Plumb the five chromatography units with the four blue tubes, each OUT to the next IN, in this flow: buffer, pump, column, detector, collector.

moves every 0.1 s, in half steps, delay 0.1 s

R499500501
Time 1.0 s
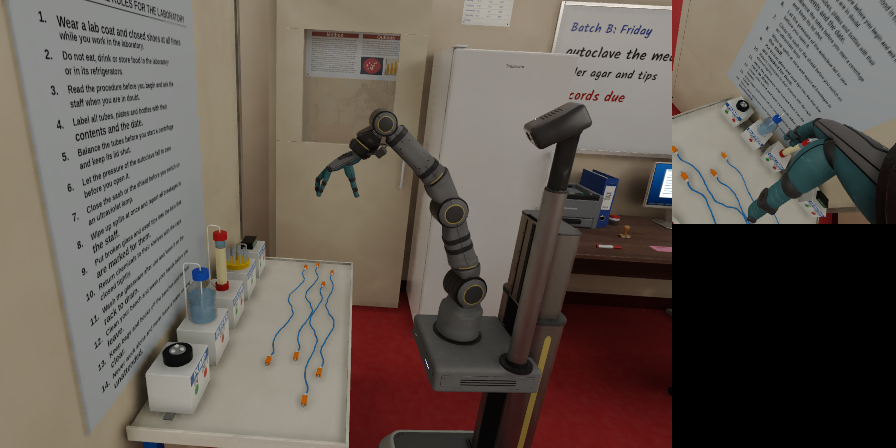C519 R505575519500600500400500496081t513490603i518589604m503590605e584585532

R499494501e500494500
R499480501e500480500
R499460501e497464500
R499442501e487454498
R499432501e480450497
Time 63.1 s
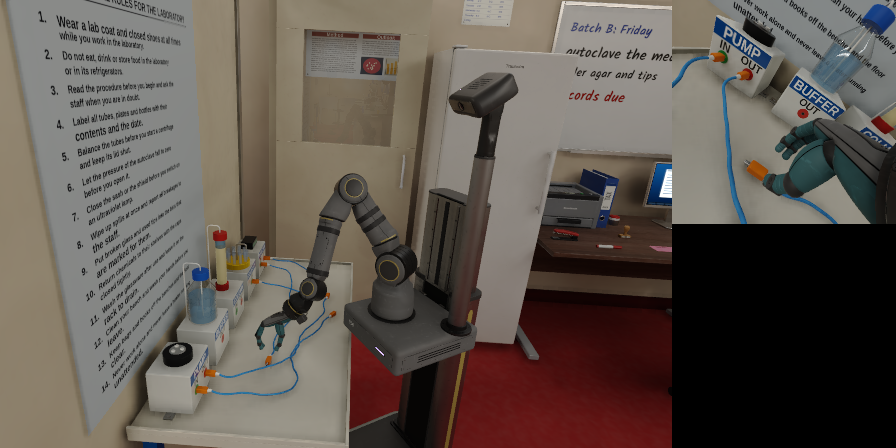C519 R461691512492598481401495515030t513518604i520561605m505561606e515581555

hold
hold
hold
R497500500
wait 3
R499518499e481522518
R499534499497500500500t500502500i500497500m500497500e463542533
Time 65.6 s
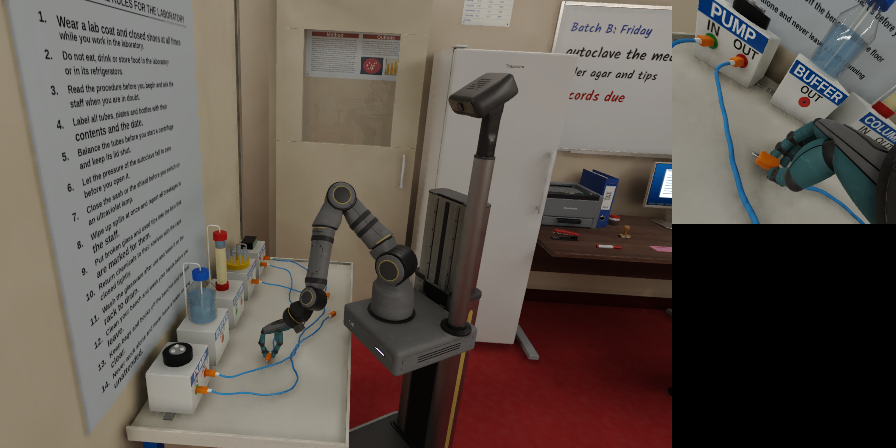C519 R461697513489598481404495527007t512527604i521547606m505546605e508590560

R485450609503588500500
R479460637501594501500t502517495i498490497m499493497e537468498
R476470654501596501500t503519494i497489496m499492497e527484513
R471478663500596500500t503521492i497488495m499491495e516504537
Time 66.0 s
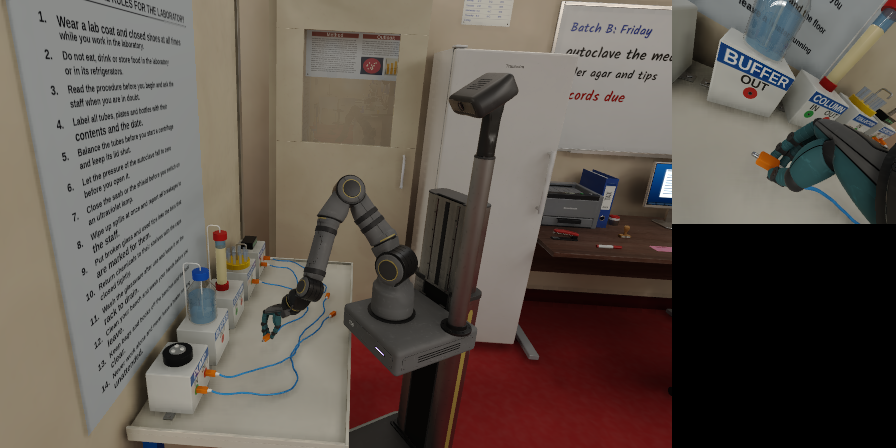C519 R458690529482598488425495566007t512527604i521547606m505546605e514584558

R470484668500596500500i497487495m500490495
R467492665500596500500e493536559
R463498655500596500500t503519494i497489496m500492497e480550560
R459504631500592500500t503521493i496488496m498491496e466568560
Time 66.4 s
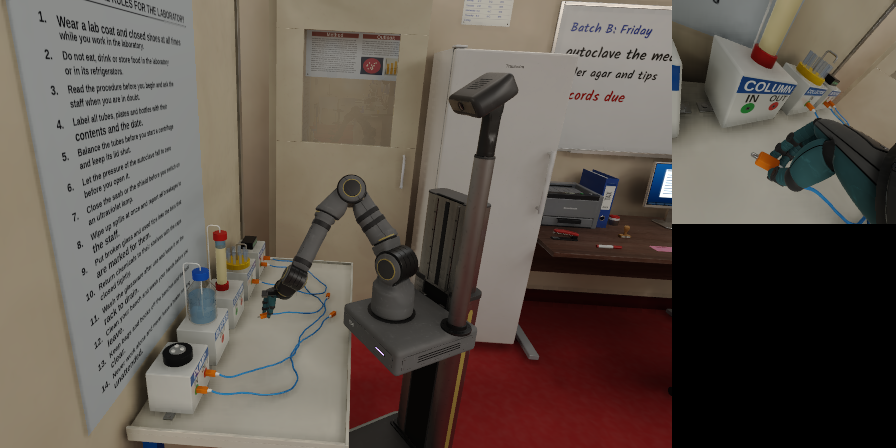C519 R453687554478598497466495594007t512527604i521546606m506546605e516585564

R458508604501586499500t503519494i497489496m498491496e458578549
R463512569501570499500t503521492i497487495m499490495
R471512539501552499500t503523492i497486495m499489495
R483508517500530500500
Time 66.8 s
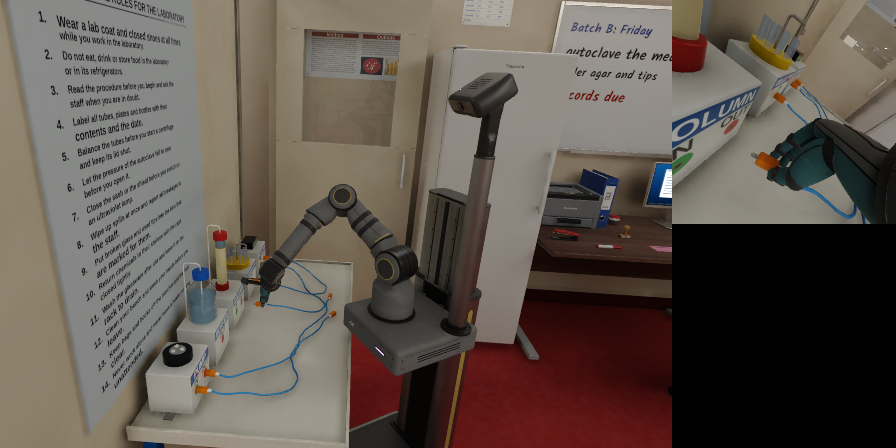C519 R447688570480598507509495600007t512527605i521546606m506546606e511595572

R491504505500516500500
Rt503518494i496490496m500492496
Ri496490496m501492496
hold
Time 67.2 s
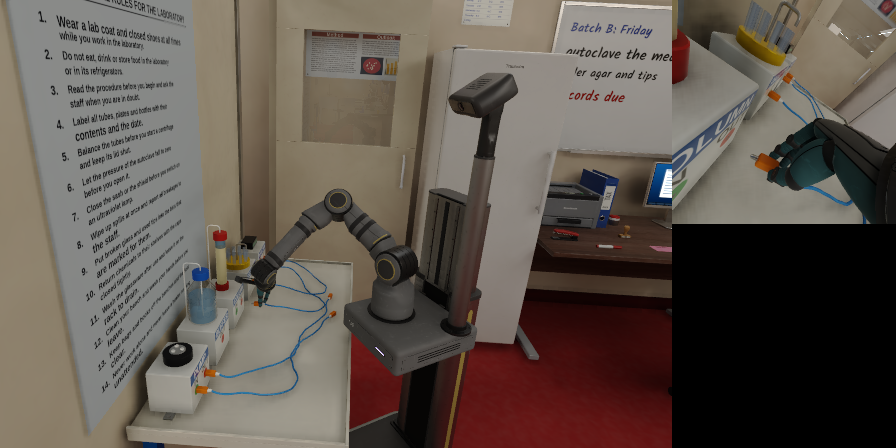C519 R445689572481598509519495598007t511526605i521545606m504546606e508599573

hold
R490496501500504500500
R480494502500508500500
R470494504500510500500
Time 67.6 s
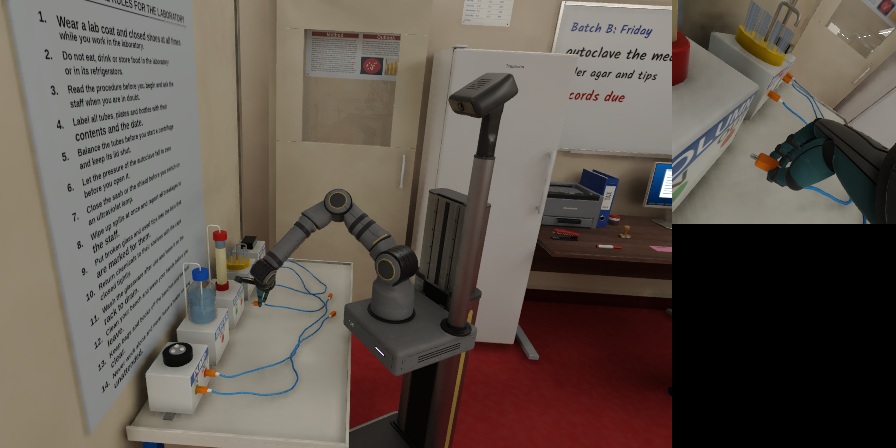C519 R445689572481598509520495598007t511526605i521546606m506545606e507600573

R467496504500510500500
R466498502
R466498502e483524500
R467498501e486526503
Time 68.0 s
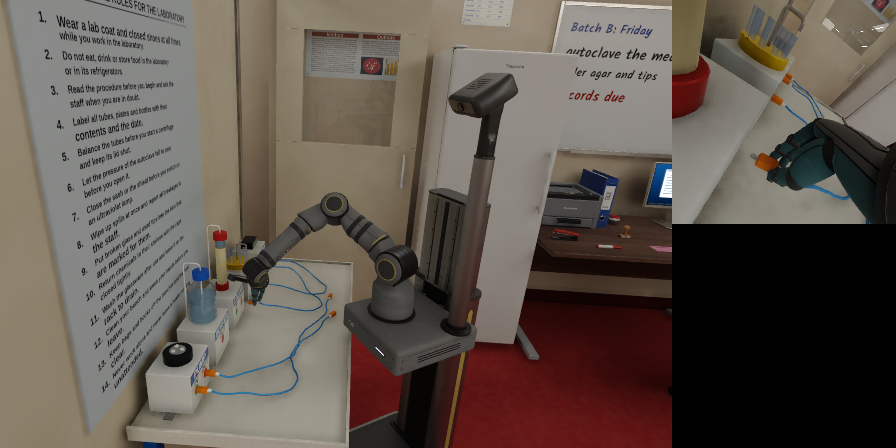C519 R440688572481598510524495597007t511526605i521546606m506545606e505602572

R472498499e489526505
R475500499501500501500
R475500497
R469500494t503520494i497489496m499491496
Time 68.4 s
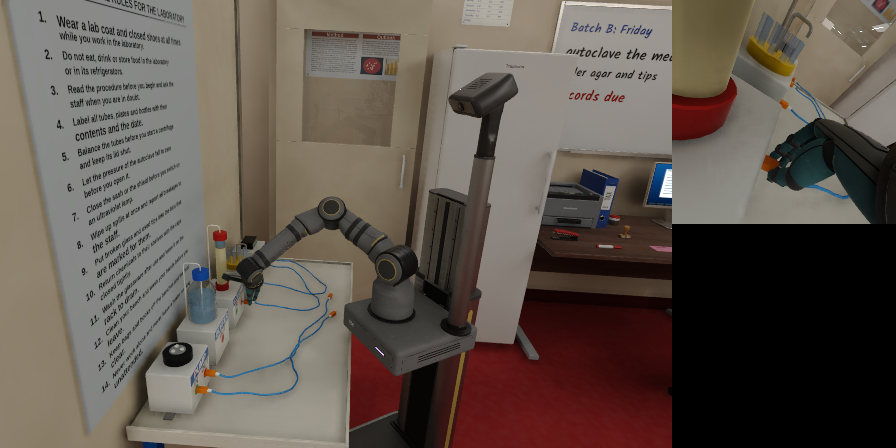C519 R436688572481598510525495597007t511526605i521545606m506546606e503606572

R463498491t504521493i497488496m499490495
R466498491t505523492i496487495m499489494
Rm499487493
hold
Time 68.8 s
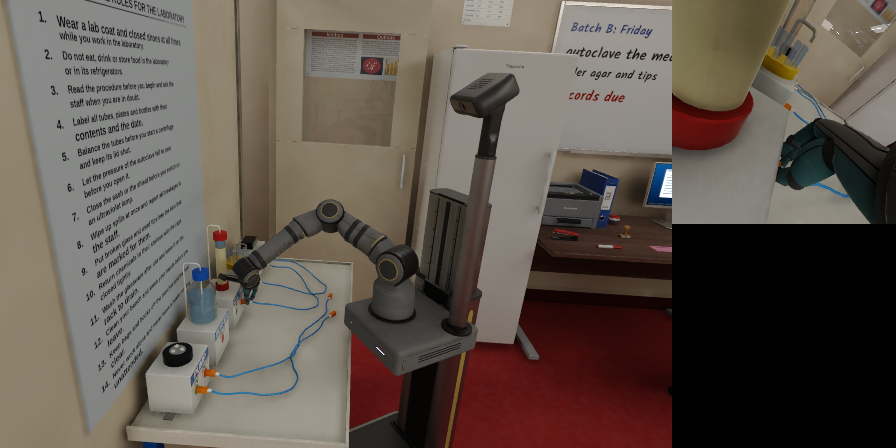C519 R434688572482598510525494597006t508528605i521547607m505548606e501608571

Rt506522492
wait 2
R494500500t503511497i499492497m500493497
R504500504t500499500i500499500m500499500
R506500506i500501500m500501500
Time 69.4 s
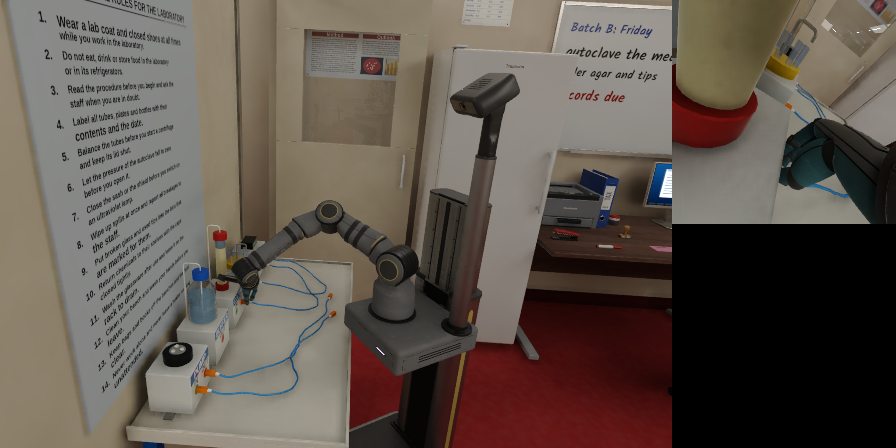C519 R434688572482598511525494597007t508529604i520548607m504548606e500609570

Rt500499500i499501500m500502500
Rt500499500i499502500m500503500
Rt500499500i500504500m500503500
Rt503494499i499514498m500507499
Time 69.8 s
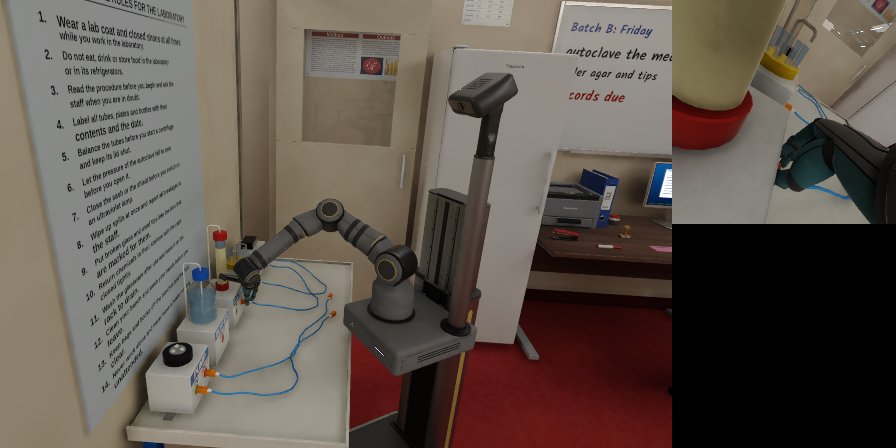C519 R434688572481598510525495597011t508525605i520547607m504550607e501608571

Rt504489499i500520497m501510499
Rt505490499i500515498
Rt503496500i501505499
Rt501502500i501498500
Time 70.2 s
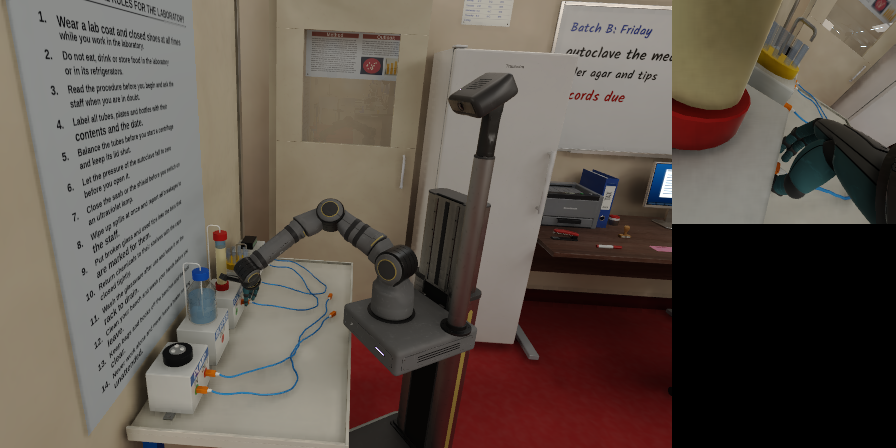C519 R434688573481598510524495597032t511516604i519563605m505559606e502608572

R501498499
Ri500498500
hold
hold
R500500500
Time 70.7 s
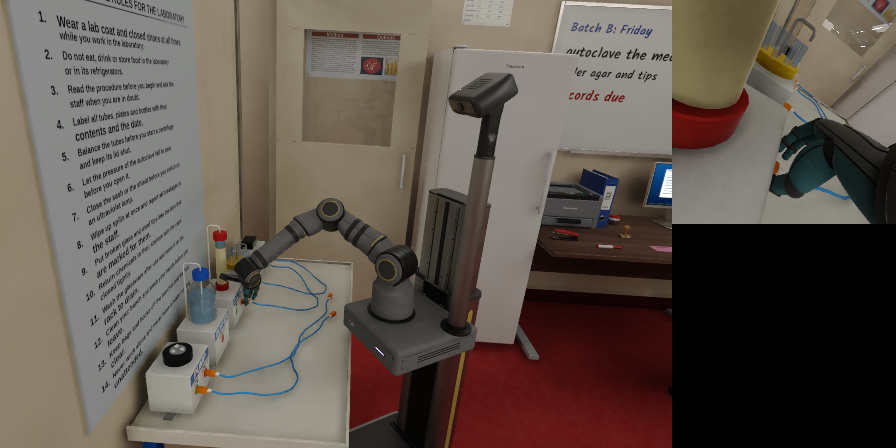C519 R434688573481598510524495597030t513518604i520561605m505561606e502607572

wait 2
R503488500499508501500
R511474497500516503500
R534456498500532506500
R562448496498546507500t500502500i500498500m500496499
R602454496498560507500t500504500i500496500
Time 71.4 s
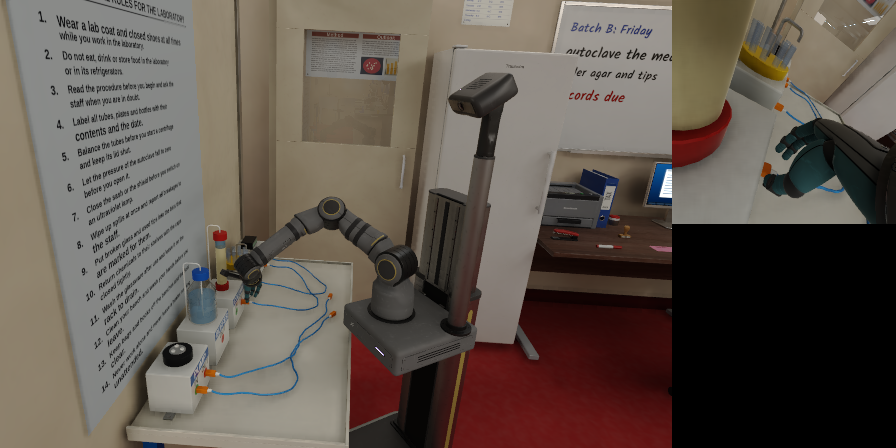C519 R437684572480597512533496594030t513518604i520561605m505561606e503606572

R634464498497572506500i500496500m500496500e553446521
R657480499497578506500t500502500i500499500m500499500
R666492499497582503500t501508498i500497499m500496499
R667504501496586501500t501500500i500499500m500499500
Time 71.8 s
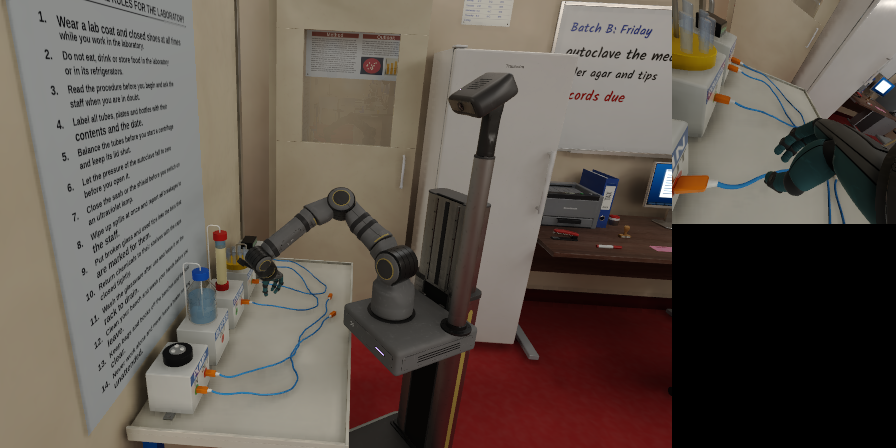C519 R456679572481597517564499577023t513521604i520557605m505557605e509599575

R664510501496588498500t500506499i500496500m500497499
R657516502494592497500t499498501i500500501m500501501
R648522502493596496500t500504500i500499500m500498500e562480530
R634526501493598496500t500497501i500502500m500502501
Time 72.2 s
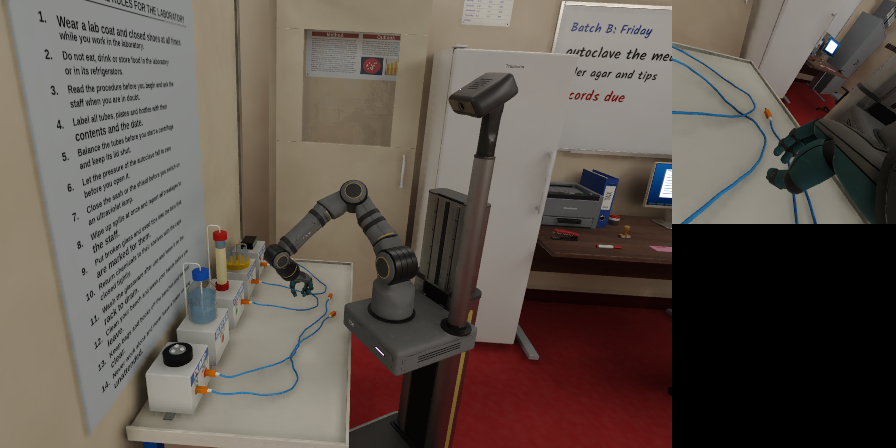C519 R481681573489597521591501541017t513525604i520555605m505555605e519593579

R620530501493600493500i500501500
R600532501495602491500
R582534502495602491500
R559534501496594493500
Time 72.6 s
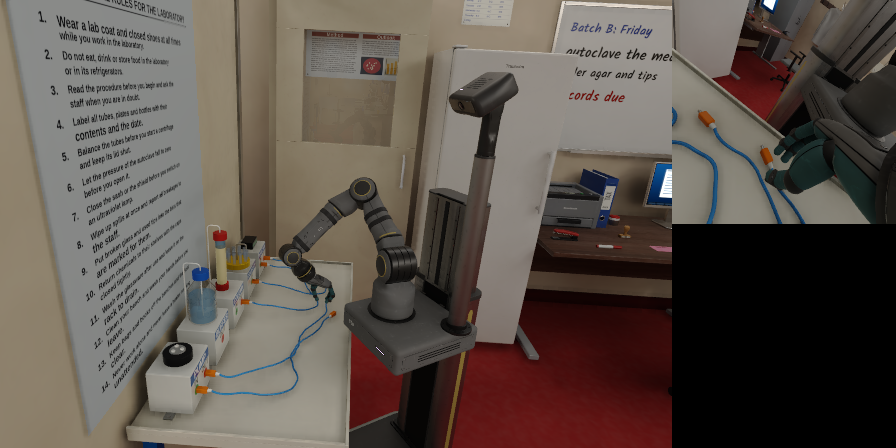C519 R499685573503598520600499490020t513523604i520556605m505556605e528592584

R540532501499584493500e537536542
R523526500499566493500e530536537
R511520500499550496500
R504512502500530497500
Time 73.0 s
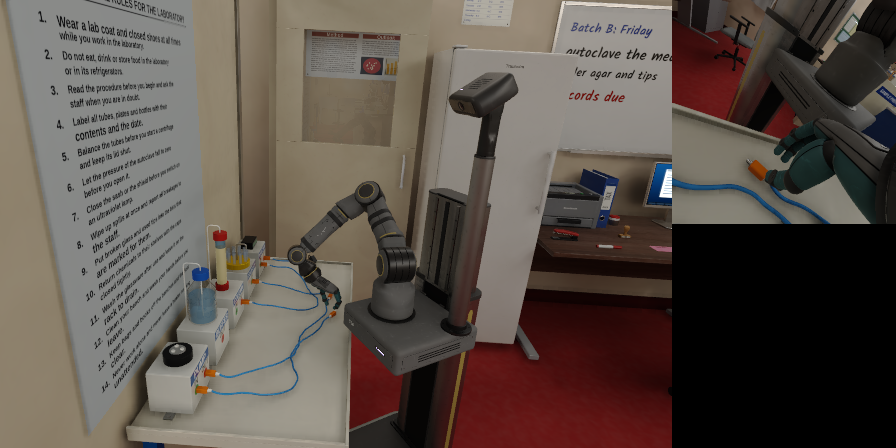C519 R506690573514598516586496450021t513523605i520556605m505556605e534596590

hold
hold
R499500499500502500500
R499500499
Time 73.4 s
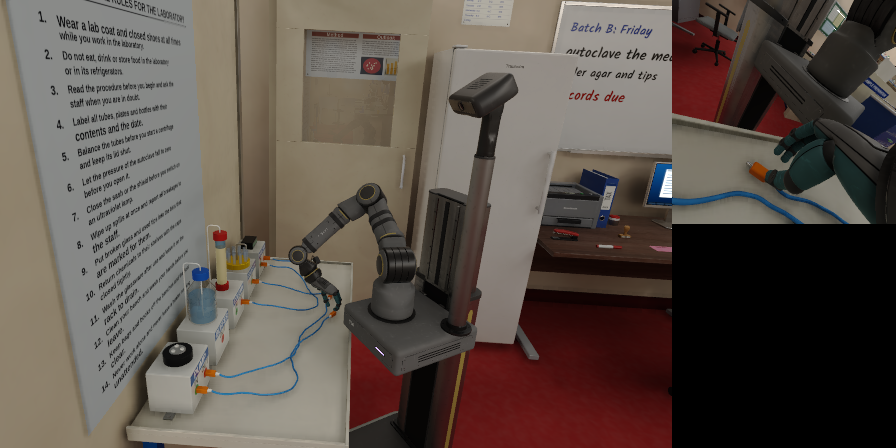C519 R506691574516598514581495442021t513523605i520556605m505556605e535598592

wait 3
R497518497e498522513
R499534496499500499500e497540523
R499548496e491550525
R497550497
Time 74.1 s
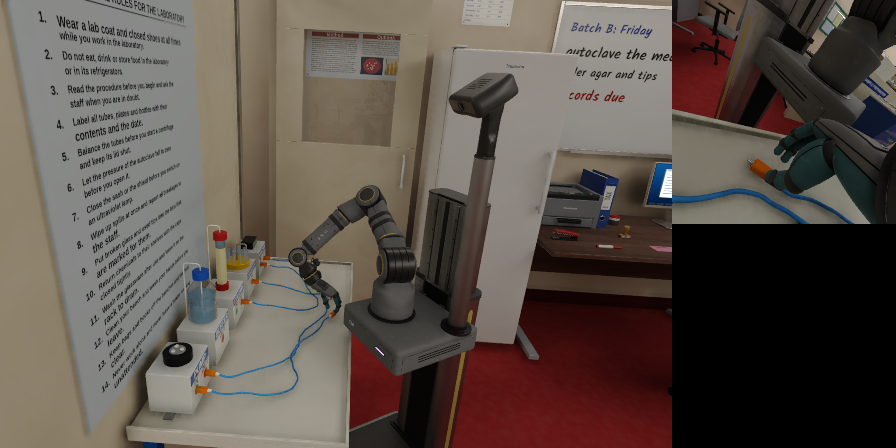C519 R506694573516598514581495441021t513523605i520556605m505556605e535601593

R497538497
hold
hold
Rt500503500i500497500m500497500
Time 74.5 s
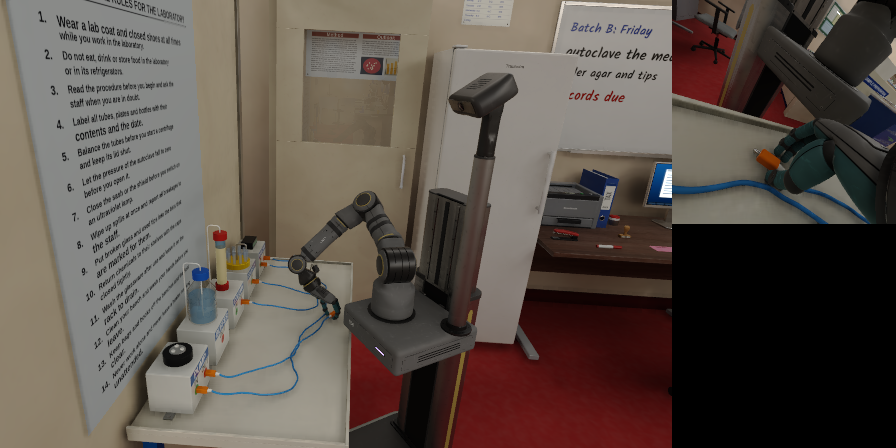C519 R506700573517598513581494441021t513523605i520556605m505556605e533606596

R500502500t500505500i500495500m500495500
Ri500495500m500495500
Rt500505500i500495500m500495500
Rt500505500i500495500m500495500
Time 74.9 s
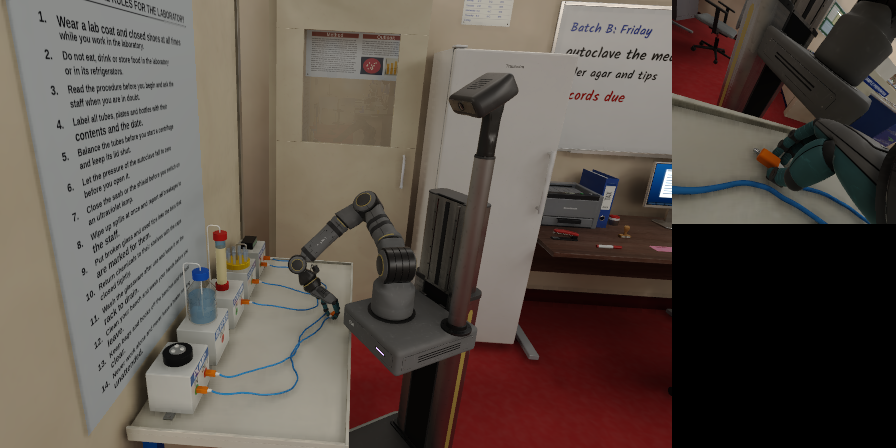C519 R506700573517598513581494441013t513527605i520552605m505552605e533606596

Rt499500500i500499500m500495500
Rm500495500
Rt500506498i499496498m500499499
Rt501514496i499492498m500497498
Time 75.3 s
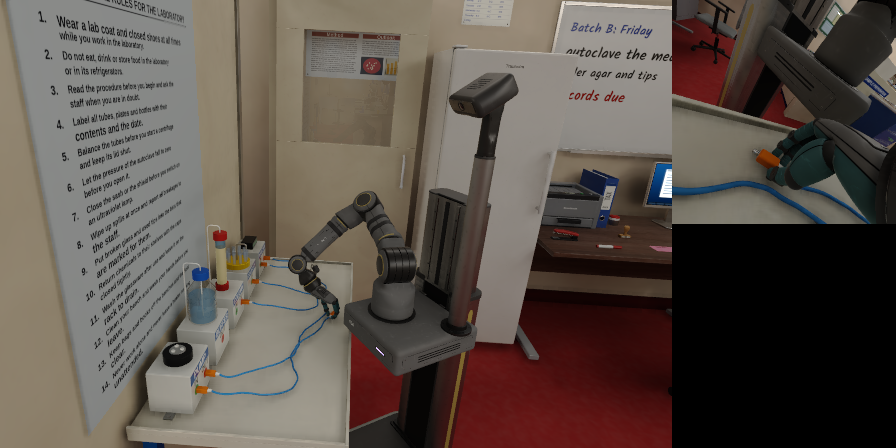C519 R506699573517598513581494441010t513526605i520551606m505548605e533606596

Rt502521493i498489497m500494497
Rt502522492i498489496m500492496
hold
Ri498488496m499491496
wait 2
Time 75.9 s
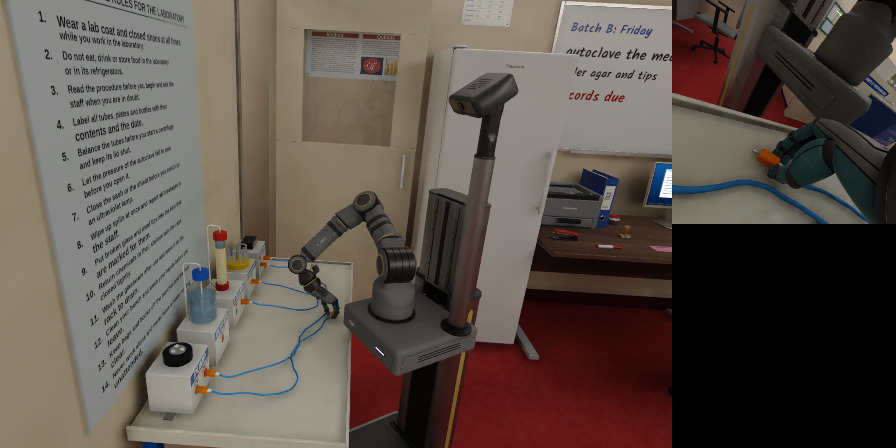C519 R506700573517598513581494441007t513529605i521550606m506548605e533606596

R499494499500492500500
R496484496500480500500
R486470486500460500500
R475458471500444500500t502516495i498491497m499494498
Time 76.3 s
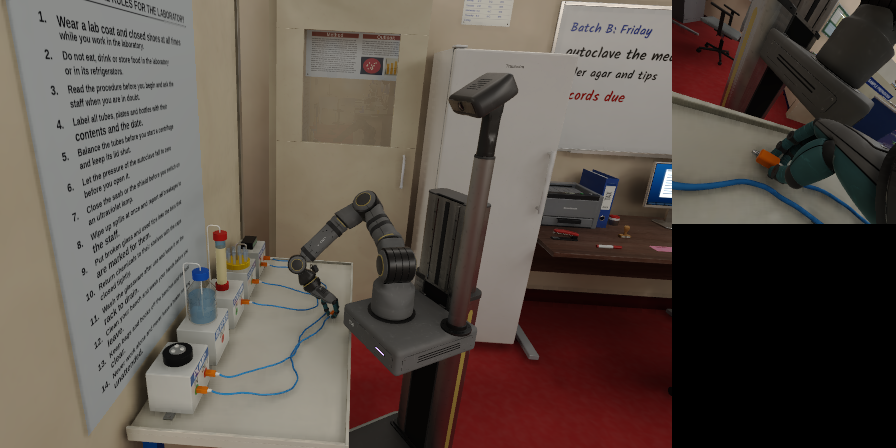C519 R506699573516598514584494446007t512529605i521549606m505548605e533606595

R450454448500426500500
R431454428500414500500m500493497
R409460408500408500500
R395468393500406500500
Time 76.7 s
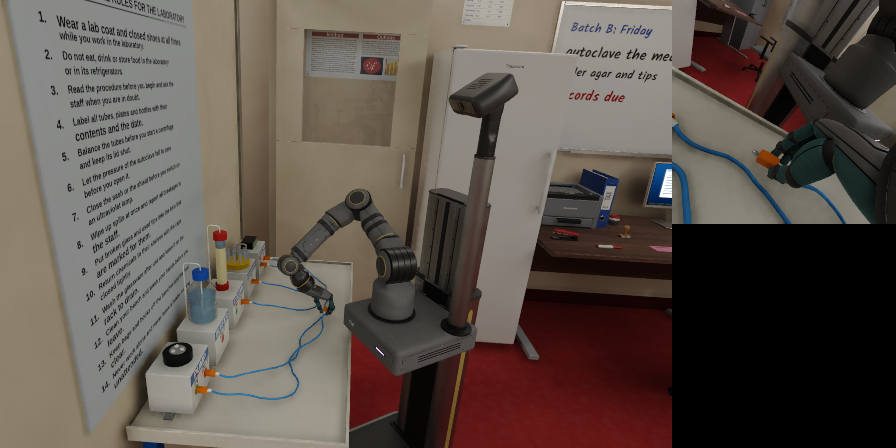C519 R499692566509598519598495480007t512529605i521549606m506549606e526604591

R385476383500410500500
R381482379500412500500t502519493i497489496m499492496
R379486377500414500500t502520492m499491496e395516376
R379490377499414501500t503522491i497488495m498490495e409512368
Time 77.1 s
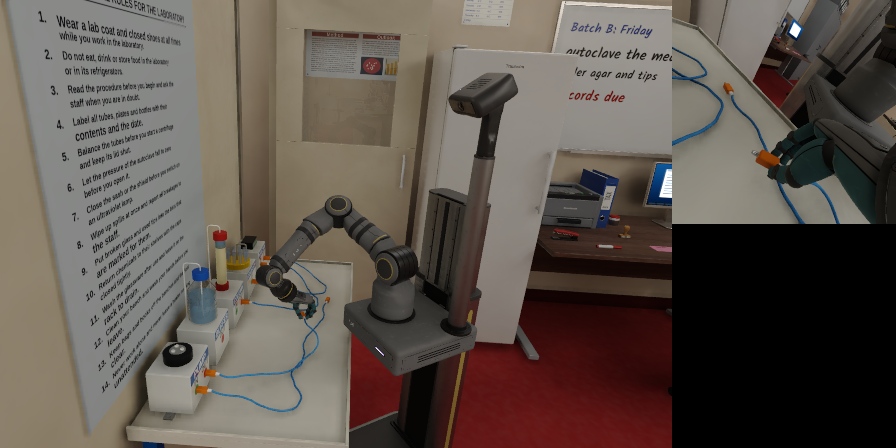C519 R481688549500598521596494527007t512529605i521549606m506549605e508607579

R378492379500412503500e424514365
R376494383500410503500e439522373
R378498390500408503500e453528384
R383502401499406501500e465526397
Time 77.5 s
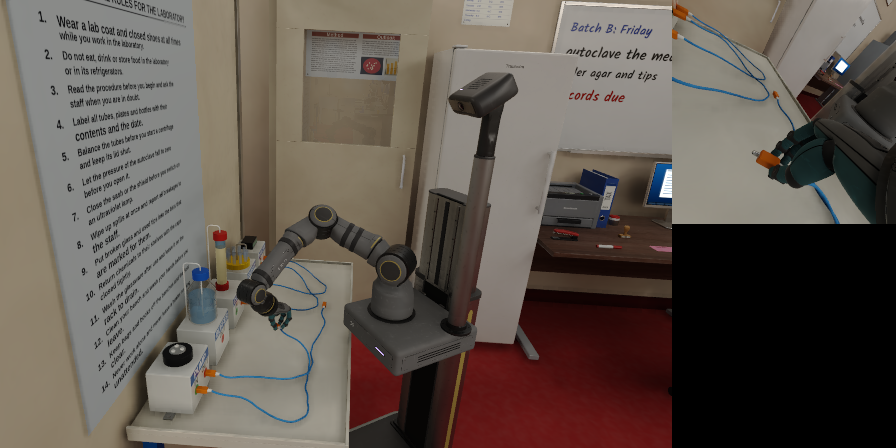C519 R463687531490598519574495567007t512529605i521549606m504549605e495609559

R398506420499410501500
R415508443499416501500
R438508465500432503500
R458508482500448503500
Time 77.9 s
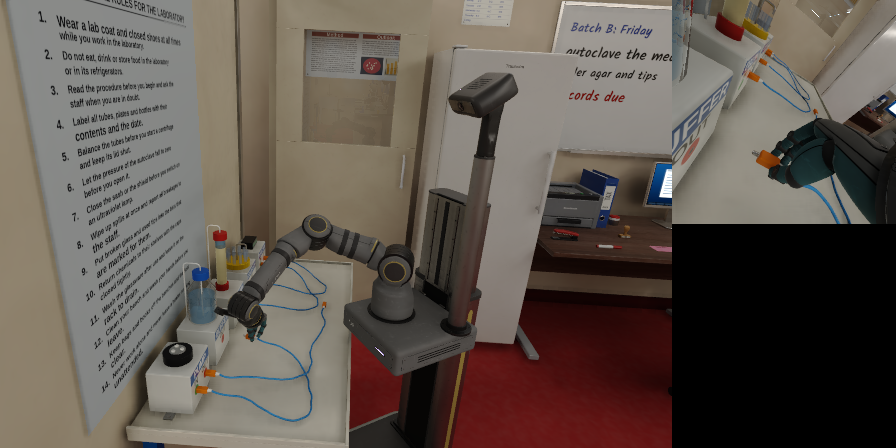C519 R447688518483598512537495593007t512529605i521549606m504549605e490613546

R476506492501468501500
Rt503516495i497491497m501492497
hold
hold
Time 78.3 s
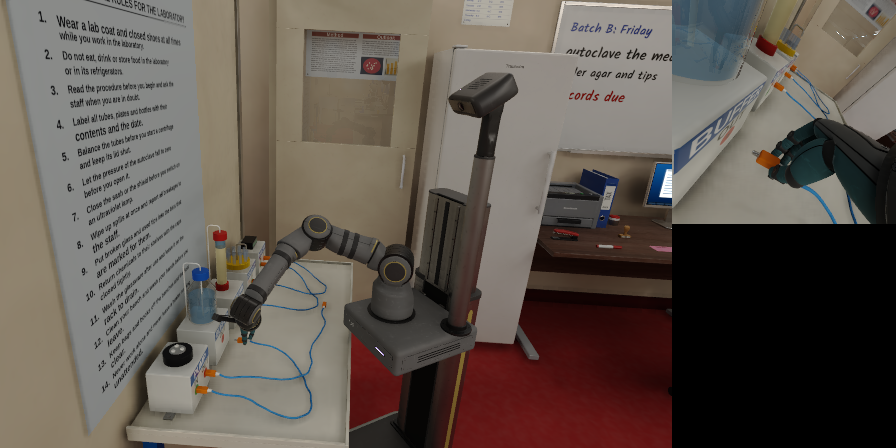C519 R443689516481598509520495598007t512529605i521549606m505548606e490613544

Rt502517494
hold
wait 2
R480498505
R463498508500498500500
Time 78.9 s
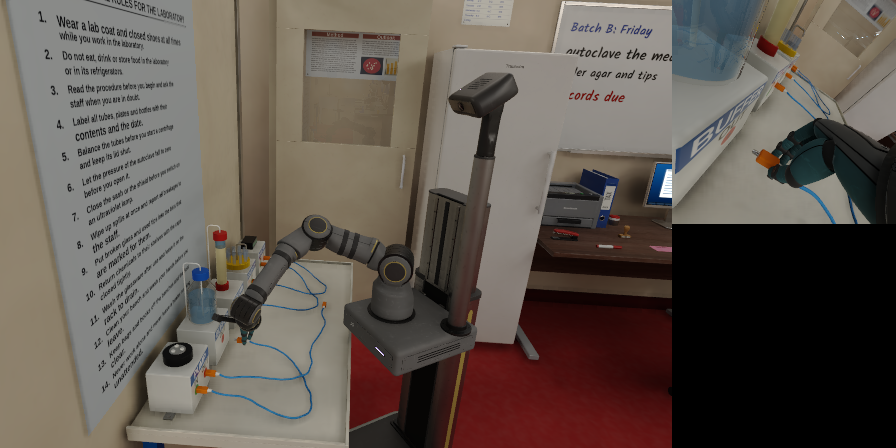C519 R443689516481598509519495598007t512529605i520549606m506548606e490613544

R453498509
R456498506
R465498504
R470498501
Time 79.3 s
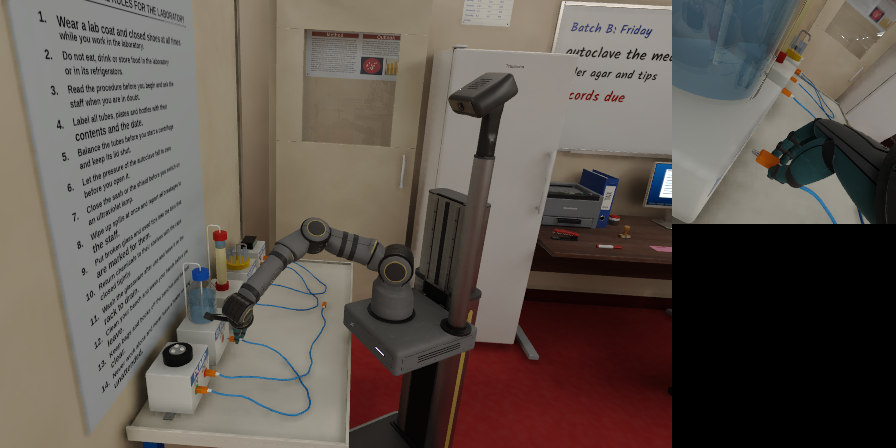C519 R437689518481598509518495598007t512529605i520549606m506548606e490615543

R476500498
R477500497
R473498495t502518493i498489496
R469498497t503520493m499491496
